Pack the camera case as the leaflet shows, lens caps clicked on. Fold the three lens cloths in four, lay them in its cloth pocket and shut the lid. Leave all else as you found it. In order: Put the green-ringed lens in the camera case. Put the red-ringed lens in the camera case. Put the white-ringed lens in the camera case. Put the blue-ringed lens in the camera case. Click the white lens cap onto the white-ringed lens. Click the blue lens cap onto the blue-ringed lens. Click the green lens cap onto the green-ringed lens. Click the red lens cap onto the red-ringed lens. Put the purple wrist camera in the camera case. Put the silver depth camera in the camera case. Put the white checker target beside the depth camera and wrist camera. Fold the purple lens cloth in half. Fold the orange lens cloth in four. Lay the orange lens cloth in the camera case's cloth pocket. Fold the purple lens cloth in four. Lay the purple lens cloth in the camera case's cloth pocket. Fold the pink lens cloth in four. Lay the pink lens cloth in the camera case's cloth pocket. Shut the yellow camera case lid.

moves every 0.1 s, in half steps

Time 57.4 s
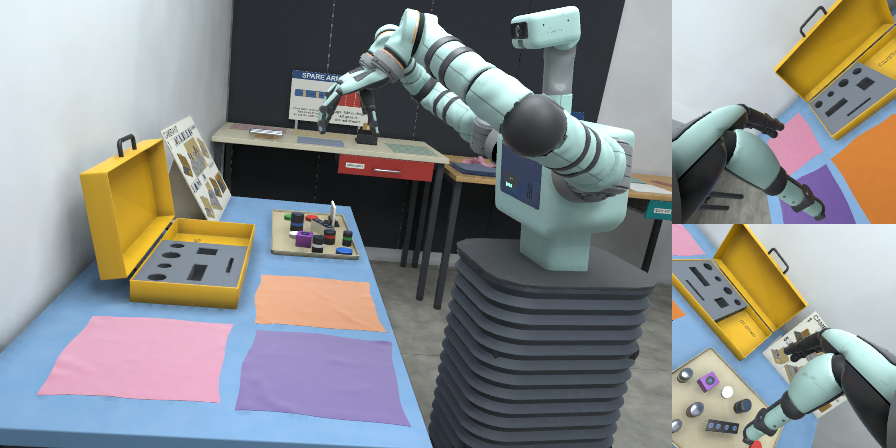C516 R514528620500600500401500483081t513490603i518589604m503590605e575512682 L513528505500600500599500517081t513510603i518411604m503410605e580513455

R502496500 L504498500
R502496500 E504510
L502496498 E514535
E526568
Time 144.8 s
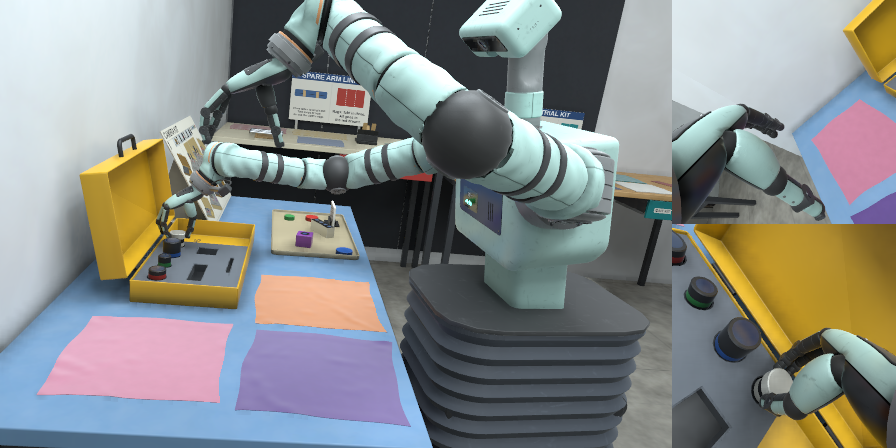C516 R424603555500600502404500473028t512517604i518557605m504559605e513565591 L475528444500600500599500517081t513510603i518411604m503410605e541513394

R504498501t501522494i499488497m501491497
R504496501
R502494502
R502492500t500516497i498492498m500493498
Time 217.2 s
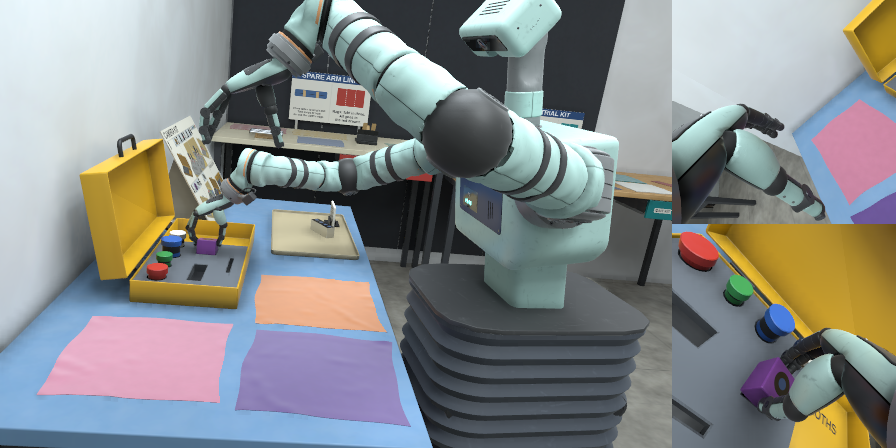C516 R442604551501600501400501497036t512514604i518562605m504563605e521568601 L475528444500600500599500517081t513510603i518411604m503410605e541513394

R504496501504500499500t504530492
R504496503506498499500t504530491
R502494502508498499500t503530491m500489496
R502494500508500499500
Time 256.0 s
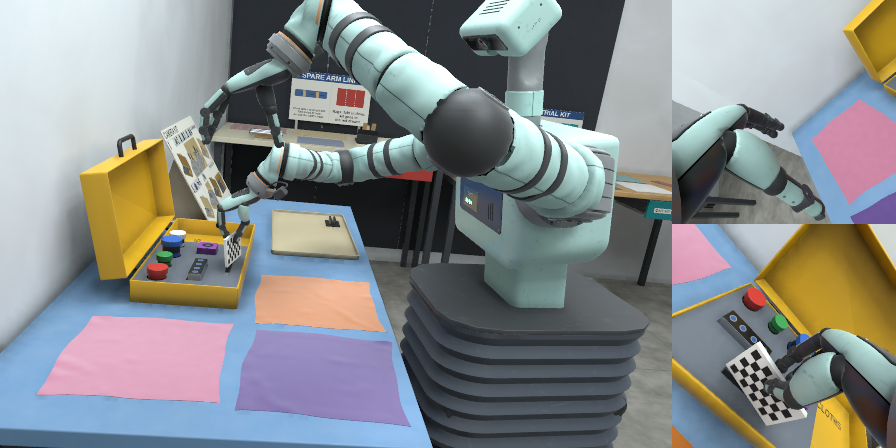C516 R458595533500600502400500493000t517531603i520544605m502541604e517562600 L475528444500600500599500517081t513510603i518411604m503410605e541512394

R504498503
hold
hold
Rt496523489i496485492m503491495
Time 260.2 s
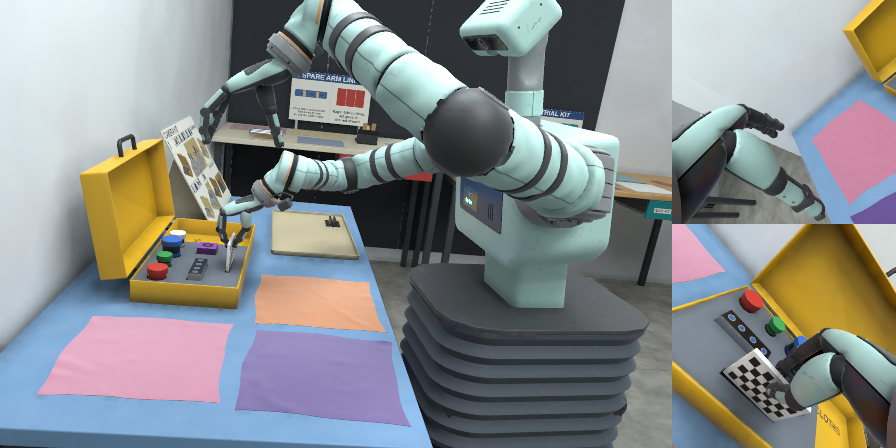C516 R458597533488599501401489493001t512530604i518544605m504543605e520567601 L475528444500600500599500517081t513510603i518411604m503410605e541512394

R502500498
R502500500
hold
R502498500
hold
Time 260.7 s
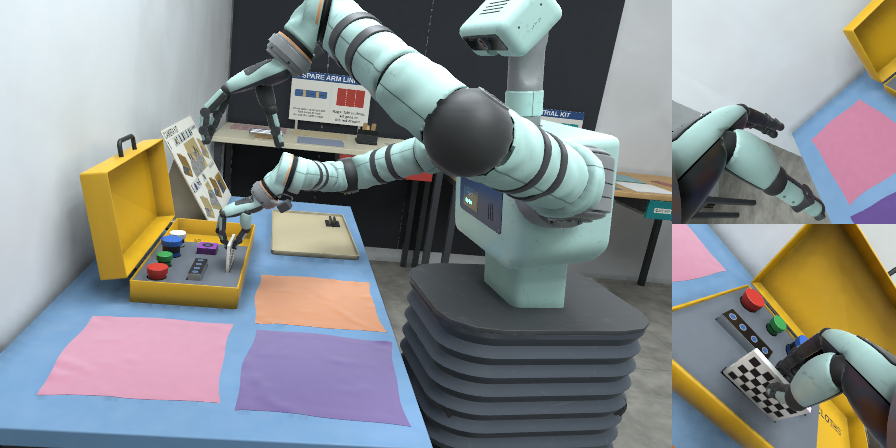C516 R458598533488599501401489493001t512530604i518544605m504543605e520567601 L475528444500600500599500517081t513510603i518411604m503410605e541512394

hold
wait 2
R504496499500498500500
R504498499
R502500498502498500500
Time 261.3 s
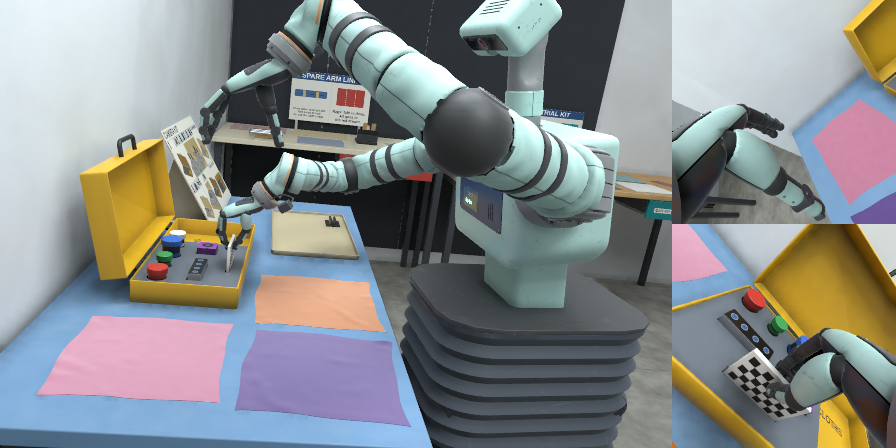C516 R458599533489599502401489491001t512530604i518544605m504543605e521567601 L475528444500600500599500517081t513510603i518411604m503410605e541512394

R502502498504498501500
R502502498504500501500
R502502498
R502502500
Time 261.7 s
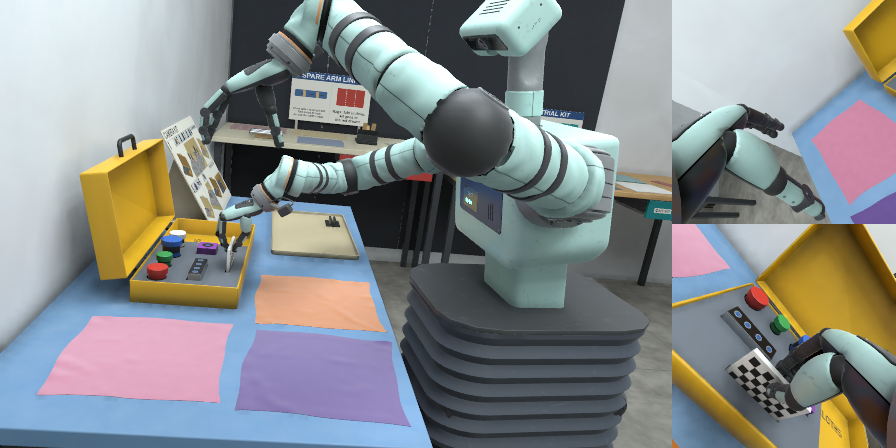C516 R458600533488599504401489491001t512530604i518544605m504543605e520568600 L475528444500600500599500517081t513510603i518411604m503410605e541512394

R502502500
R502504500t502516494i499493497
R502504500
R502502500
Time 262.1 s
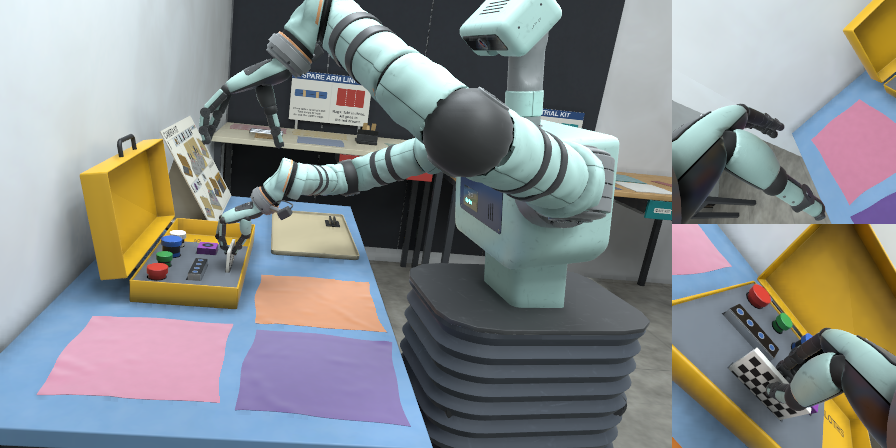C516 R458601533488599503401489491001t513530604i517544605m504543605e521568600 L475528444500600500599500517081t513510603i518411604m503410605e541512394

R502502500
R502504500
R502504500
R504504501
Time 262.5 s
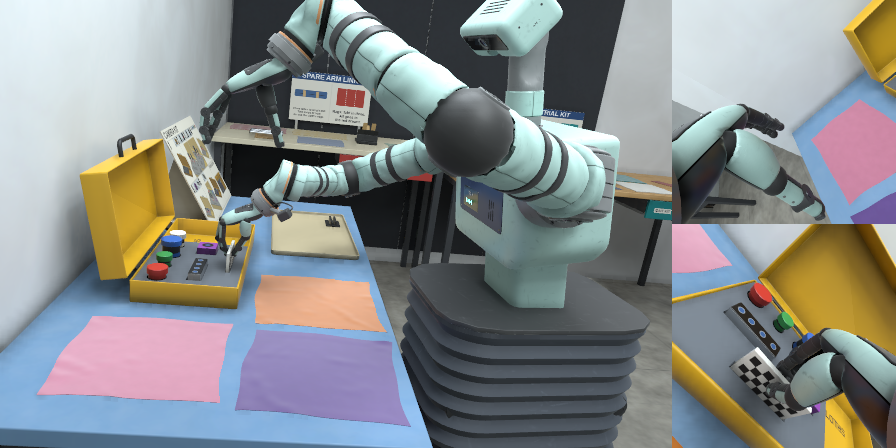C516 R458602533488599504401488491001t513530604i517544605m504543605e521569600 L475528444500600500599500517081t513510603i518411604m503410605e541512394

R502508500
R500496500
R502496500
hold
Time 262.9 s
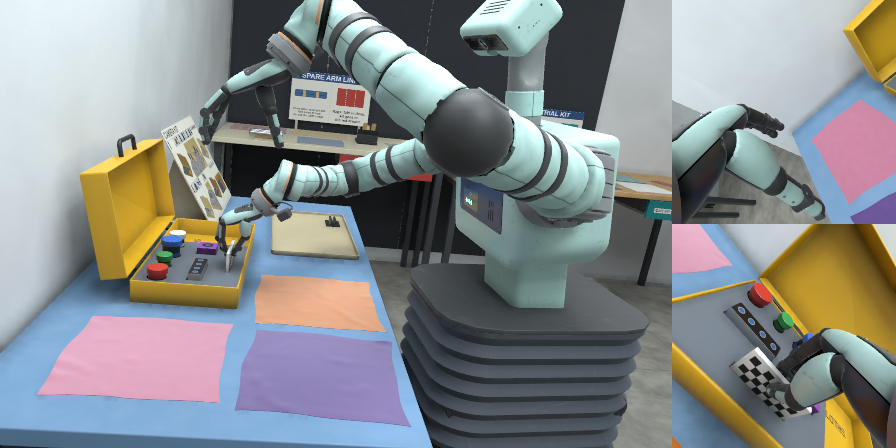C516 R458602533488599504401489491001t513530604i517544605m504543605e521569600 L474528444500600500599500517081t513510603i518411604m503410605e541512394

hold
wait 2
Rt501508498i500496499m500496498
Rt500499500i500499500m500499500
Ri500501500m500501500
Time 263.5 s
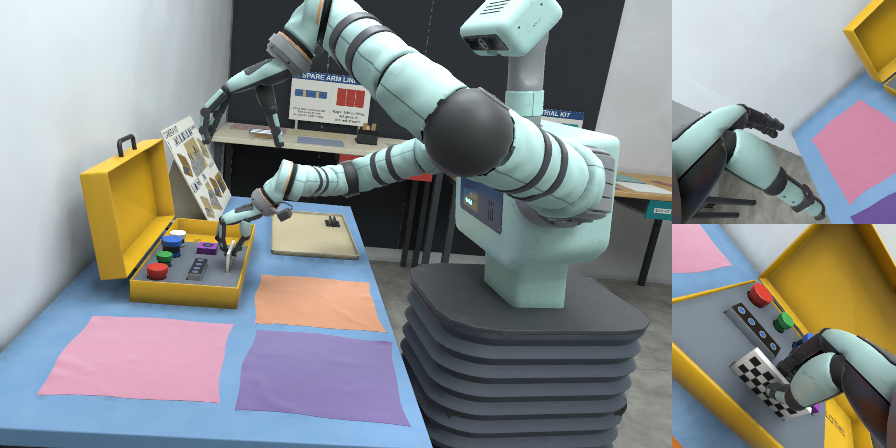C516 R458602533488599504401489491002t513529604i517544605m504544606e521569600 L475528444500600500599500517081t513510603i518411604m503410605e541512394

Rt500499500i500502500m500502500
Rt500499500i500503500m500502500
Rt500498500i500503500m500503500
Rt500491500i500509500m500512500
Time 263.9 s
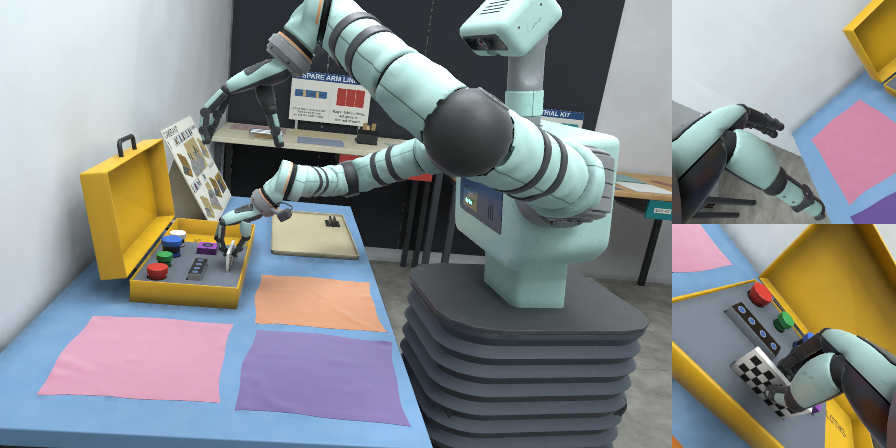C516 R458602533488599504401489491006t512528604i517547605m504546606e521569600 L475528444500600500599500517081t513510603i518411604m503410605e541512394

Rt500489500i500513500m500512499
Rt500492500m500511499
Rt500497500i501506500m500506500
hold
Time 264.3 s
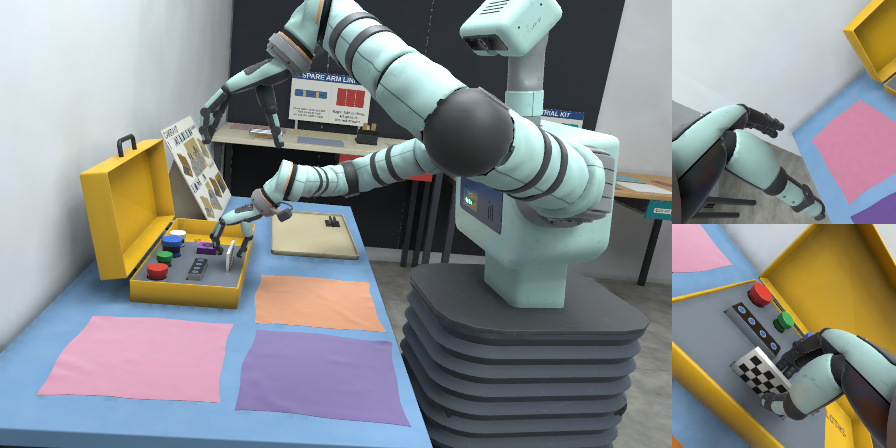C516 R458602533488599504401489491029t512518604i517560605m504559605e521569600 L475528444500600500599500517081t513510603i518411604m503410605e541512394

hold
hold
hold
R504486499500500498500t500494500i500506500m500506500 L507506497t500495501i500505501m500506500
R504472501t500489500i500512500m500512500 L509516496t500489501i500511501m500511500
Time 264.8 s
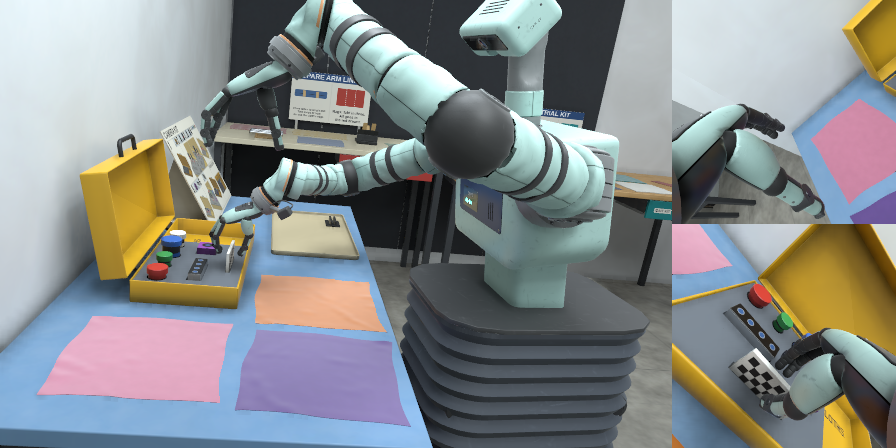C516 R458600533489599504401490491035t512515604i518563605m504564605e521569600 L475529444500600500599500517080t513507604i518415605m503414605e541513393

R504460501499500496500t500486500i500514500m500514500 L514524492t500492501i500512501m500512500
R504452499497502493500 L516534491500502500500t500495500i500504500m500505500
R510446492497502493500 L520544489t500496500i500503500m500504500
R517448485499502494500 L525550486500502500500t500492501i500504500
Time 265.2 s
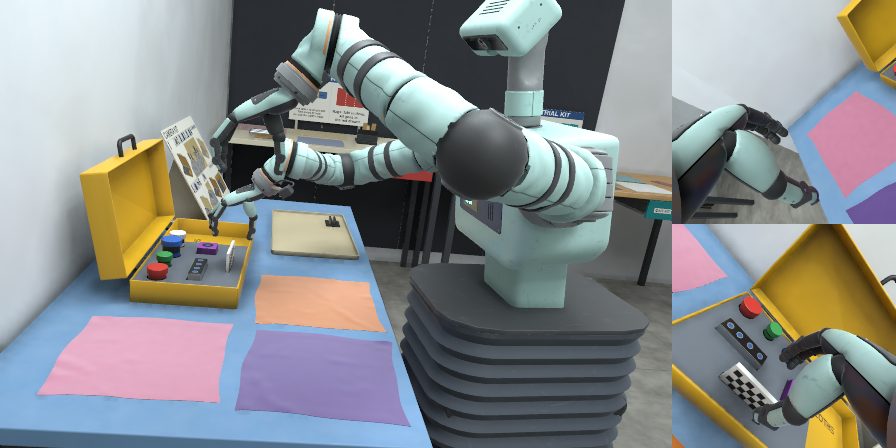C516 R459590532493600502401494492059t512504604i518575605m504575605e518564599 L479538441500600500599500516063t513499605i518423606m504423605e544517389

R530464471499502496500 L529550487500504500500t500499500i500501500
R542482457498502498500 L531548487500504500500t500492500i500504500m500503500
R548494450500502498500 L533546486500504500500t501482499i500511500m500507500
R550498446500502498500 L535546488500504498500t500499500i500501500m500501500
